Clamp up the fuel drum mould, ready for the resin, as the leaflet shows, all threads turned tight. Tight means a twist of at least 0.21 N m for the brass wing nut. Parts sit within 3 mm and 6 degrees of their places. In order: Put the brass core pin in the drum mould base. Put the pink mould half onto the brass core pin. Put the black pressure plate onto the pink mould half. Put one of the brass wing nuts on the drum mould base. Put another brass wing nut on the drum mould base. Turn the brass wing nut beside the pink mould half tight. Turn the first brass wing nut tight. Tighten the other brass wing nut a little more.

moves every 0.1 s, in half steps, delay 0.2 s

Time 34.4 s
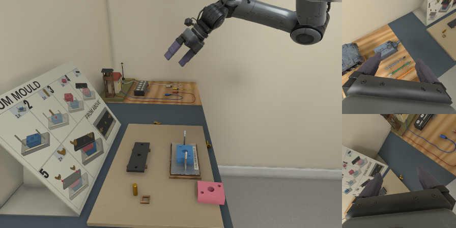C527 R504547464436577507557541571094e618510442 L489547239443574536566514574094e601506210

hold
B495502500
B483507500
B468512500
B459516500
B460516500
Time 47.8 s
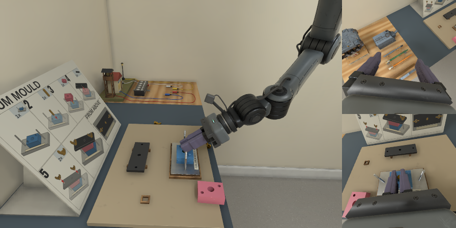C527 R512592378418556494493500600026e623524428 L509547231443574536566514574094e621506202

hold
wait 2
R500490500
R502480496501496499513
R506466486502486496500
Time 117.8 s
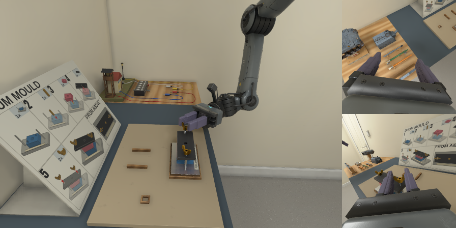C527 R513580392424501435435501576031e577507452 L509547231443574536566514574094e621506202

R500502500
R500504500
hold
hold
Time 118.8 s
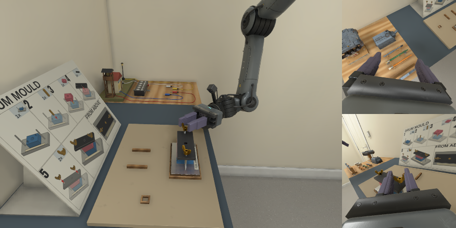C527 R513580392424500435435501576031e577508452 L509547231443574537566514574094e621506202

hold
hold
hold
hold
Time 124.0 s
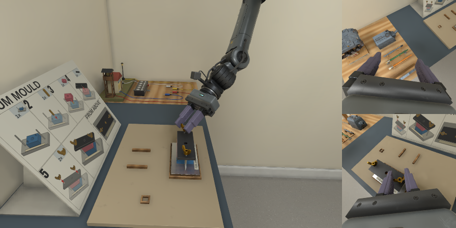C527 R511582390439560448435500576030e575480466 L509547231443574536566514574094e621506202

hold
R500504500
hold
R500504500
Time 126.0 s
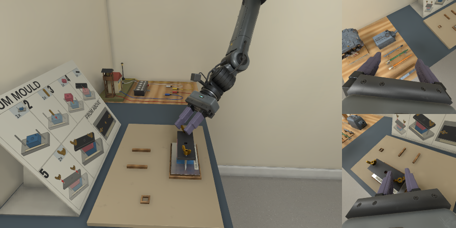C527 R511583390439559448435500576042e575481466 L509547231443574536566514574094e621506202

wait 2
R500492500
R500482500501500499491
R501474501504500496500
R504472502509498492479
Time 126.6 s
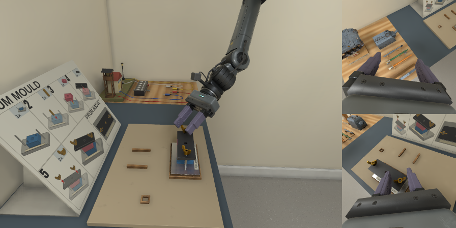C527 R511581390439560448435500576042e576480466 L509547231443574536566514574094e621506202

R507476502518496484500
R513484502527494476478
R518498505536492465500
R524510508543490458491
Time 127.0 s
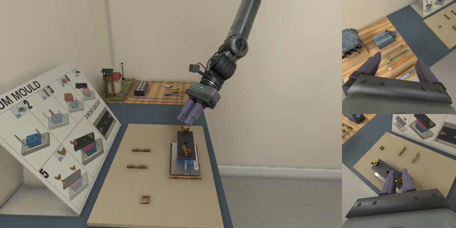C527 R513576390448573455433498574009e578473468 L509547231443574537566514574094e621506202

R524514508548488454500
R525514510546488453500
R519514512540490458500
R518516511533492465500e398512446
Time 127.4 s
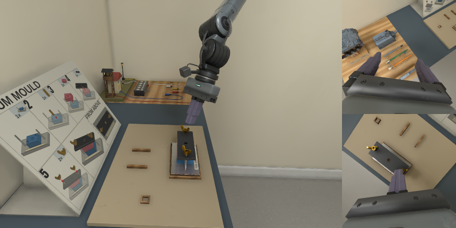C527 R518579392479596481426497567000e563474464 L509547231443574536566514574094e621506202

R514518506525494474500e422512452
R508516503517496482500
R506514500508498490500
R503510500
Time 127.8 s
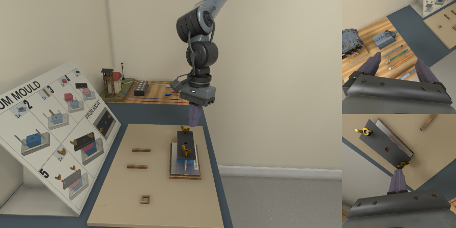C527 R521582394498600499423499563000e547477455 L509547231443574536566514574094e621506202

hold
hold
hold
R481500479
R461500460
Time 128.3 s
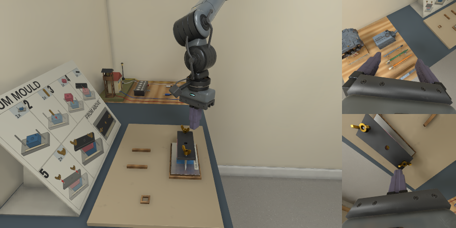C527 R521583394500600500422500563000e546478454 L509547231443574536566514574094e621506202

R454500455
R455500465
R466500498
R473500527
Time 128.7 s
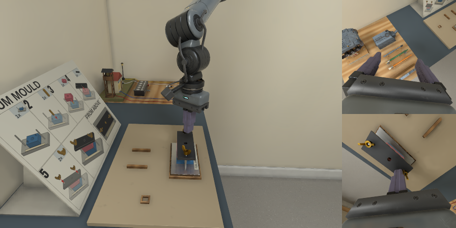C527 R514584387500600500422500563000e538480446 L509547231443574536566514574094e621506202

R474500543
R478500544
R506500540
R534500534
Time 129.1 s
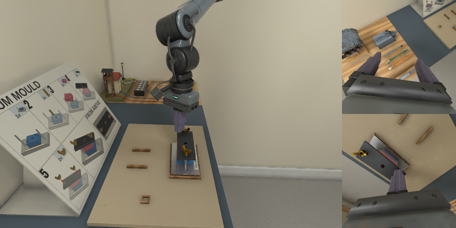C527 R508584392500600500423500563000e540478449 L509547231443574536566514574094e621506202

R546500534
R547502525
R540502499
R530502473
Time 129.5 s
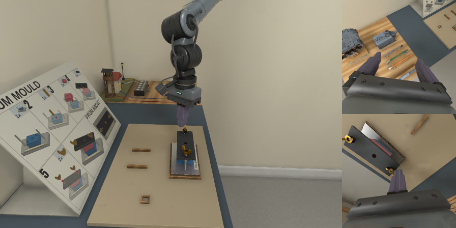C527 R514583399499600500423500563000e548477455 L509547231443574537566514574094e621506202

R522500459
R515500454e474506480
R492500459
R466500466
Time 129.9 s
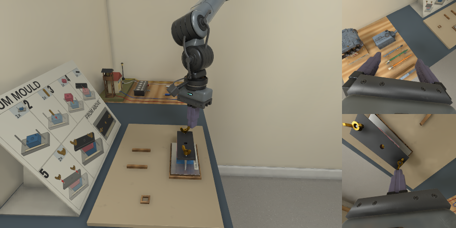C527 R521584394500600500423500563000e545479453 L509547231443574537566514574094e621506202

R452498468
R453498472
R462500499500500500500
R470500527
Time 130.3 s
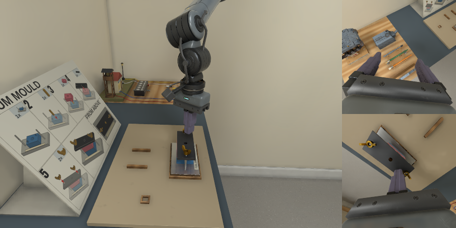C527 R514584386500600500422500563000e538480446 L509547231443574536566514574094e621506202

R474500543
R478500544
R504500540
R534500534
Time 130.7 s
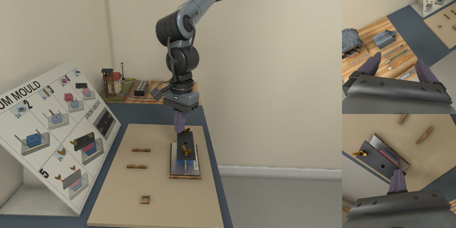C527 R508584392500600500423500563000e540478448 L509547231443574536566514574094e621506202

R548502532
R547502525
R538500501
R530500473
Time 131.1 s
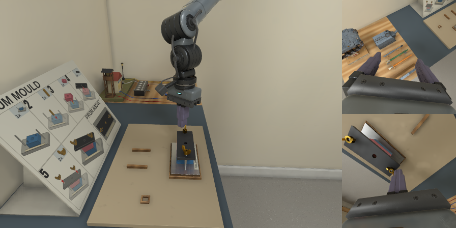C527 R514584399500600500423500563000e547477455 L509547231443574537566514574094e621506202

R525502459
R518500457
R495500461
R466500466
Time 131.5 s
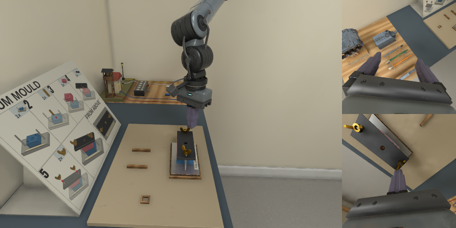C527 R521584394500600500423500563000e545479453 L509547231443574536566514574094e621506202

R452500468
R452500473
R460500501
R470500527
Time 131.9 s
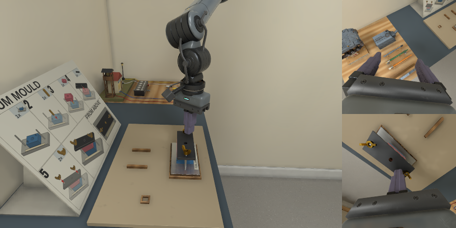C527 R514584386500600500422500563000e538481446 L509547231443574536566514574094e621506202

R474500543e509482516
R478498544
R505498539
R534502534
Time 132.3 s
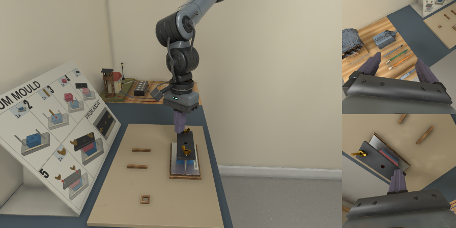C527 R508584392500600500422500563000e539478448 L509547231443574536566514574094e621506202

R549502534
R548500527
R537500499
R528502472
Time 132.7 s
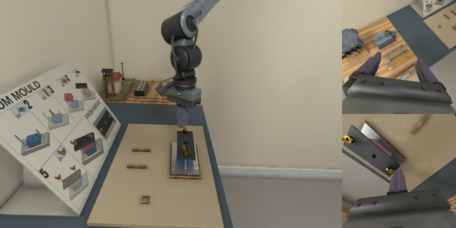C527 R515584399500600500423500563000e547477455 L509547231443574537566514574094e621506202

R524502457
R518500457
R495500461
R468500467
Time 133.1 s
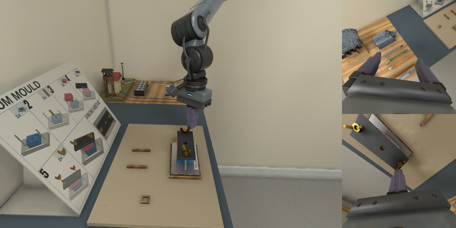C527 R521584394500600500423500563000e545479453 L509547231443574536566514574094e621506202

R452500468
R452500473
R460500501
R470500527
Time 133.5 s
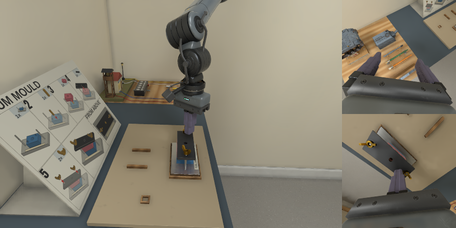C527 R514584386500600500422500563000e538481446 L509547231443574536566514574094e621506202

R474500543
R478500544
R504500537
R531500529
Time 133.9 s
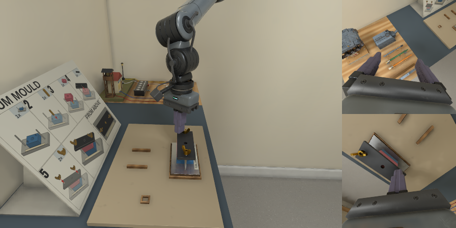C527 R508584392500600500423500563000e540479448 L509547231443574536566514574094e621506202

R544500528
R541500525
R525500513
hold
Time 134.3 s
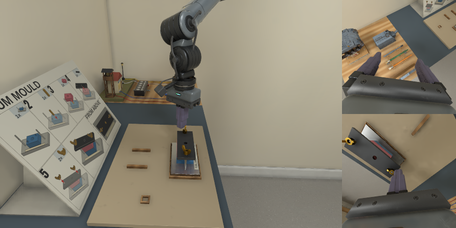C527 R514584398500600500423500563000e547478454 L509547231443574537566514574094e621506202

R503500500
hold
hold
R500494500
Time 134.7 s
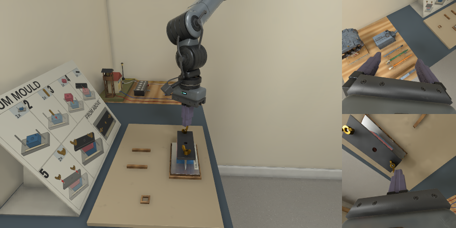C527 R516584399500600500423500563000e547477455 L509547231443574536566514574094e621506202

R500484500
R499474496
R501470486500502500500e490484498
R505472463500504500500
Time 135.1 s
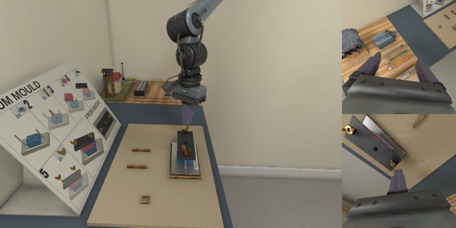C527 R516581399500600500423500563000e547476455 L509547231443574537566514574094e621506202

R507480442500508500500
R513494416500512500500
R515508397500514500500
R514518396500514500500
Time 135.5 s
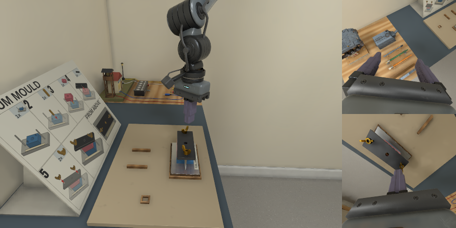C527 R518577387500600500426500568000e540477449 L509547231443574537566514574094e621506202

R512520409500512500500
R511520431500510500500
R508520458500506500500
R504514480
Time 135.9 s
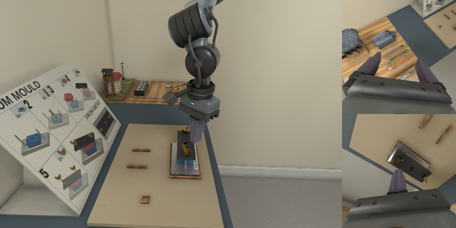C527 R520581367500600500433500574000e529485434 L509547231443574536566514574094e621506202

R500510494
hold
hold
R500500500
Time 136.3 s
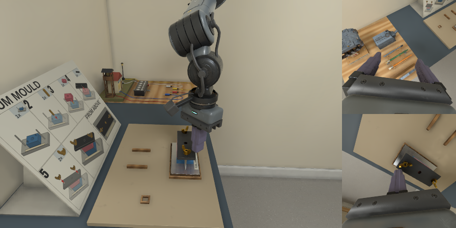C527 R521583364500600500434500575000e529487432 L509547231443574536566514574094e621506202

hold
R496500498
R478500485
R458500471
R449500468500502500500e474492462
R452498473
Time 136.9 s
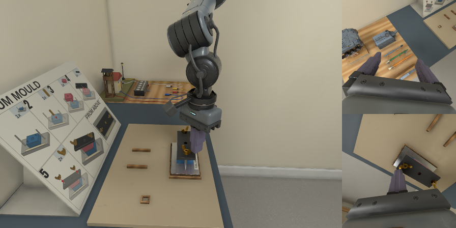C527 R518584363500600501434500575000e526487428 L509547231443574537566514574094e621506202

R466500504
R477500531
R482500546
R486500547
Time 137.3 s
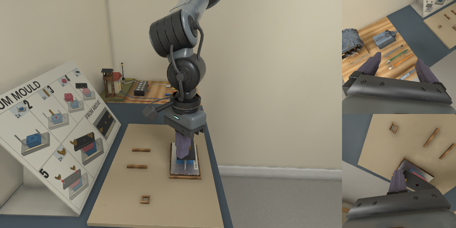C527 R509584360500600500434500575000e524485426 L509547231443574536566514574094e621506202

R512502537
R540502526
R552502525
R551500518
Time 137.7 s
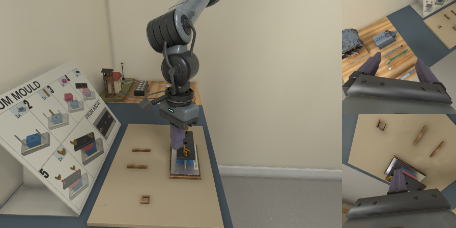C527 R509583368500600500434500575000e528484433 L509547231443574537566514574094e621506202

R536500492
R523502466
R517500456
R510500454
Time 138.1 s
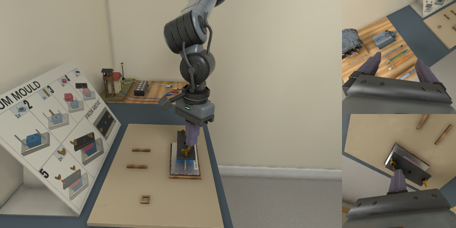C527 R518584370500600500434500575000e530486434 L509547231443574537566514574094e621506202

R488500463
R462500472
R449498476
R451498482
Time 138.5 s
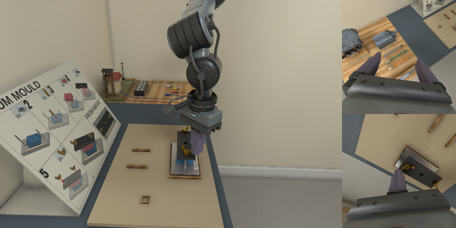C527 R518584361500600501434500575000e526487427 L509547231443574536566514574094e621506202

R464500508
R476500533
R481500547
R485500549
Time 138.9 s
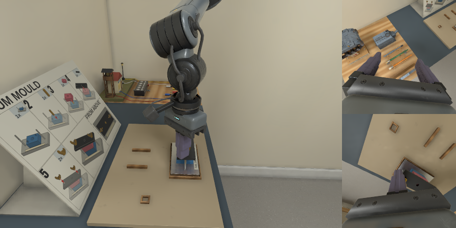C527 R509584360500600500434500575000e525486426 L509547231443574536566514574094e621506202

R509500537
R538500528
R552502525
R551502518
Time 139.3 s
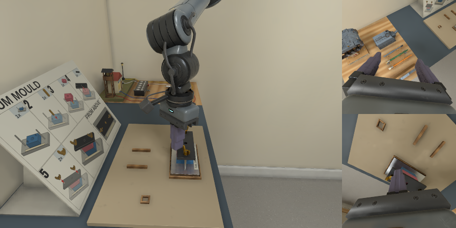C527 R509584368500600500434500575000e529485434 L509547231443574537566514574094e621506202

R539502492
R524502467e484506477
R518500454
R510500454
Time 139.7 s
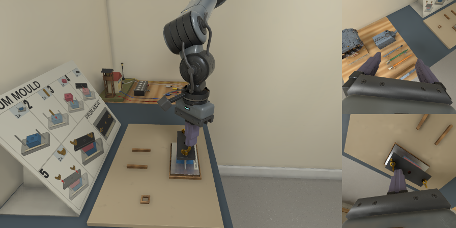C527 R518584369500600500434500575000e530486435 L509547231443574537566514574094e621506202

R489500461
R462500472
R447498477
R450498483
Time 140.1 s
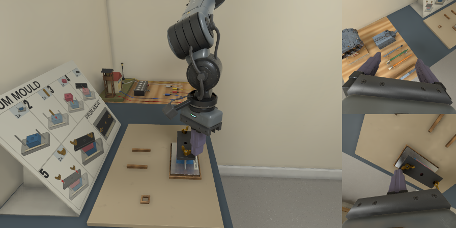C527 R518584361500600501434500575000e526487427 L509547231443574536566514574094e621506202

R464500508
R476500533
R482500546
R485500546
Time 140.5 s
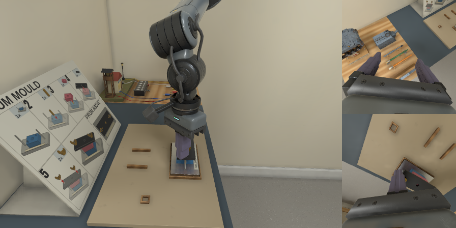C527 R509584360500600500434500575000e525486426 L509547231443574536566514574094e621506202

R511500536
R538500528
R552502525
R551502518
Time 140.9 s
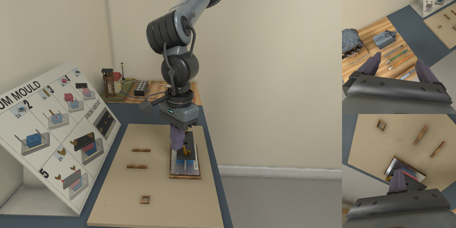C527 R509584368500600500434500575000e529485433 L509547231443574536566514574094e621506202

R537500493
R524500467
R518502454
R510502454
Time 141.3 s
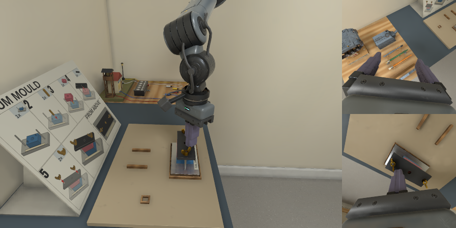C527 R518584370500600500434499575000e530486435 L509547231443574537566514574094e621506202

R488500463
R463498474
R449498476
R449498482
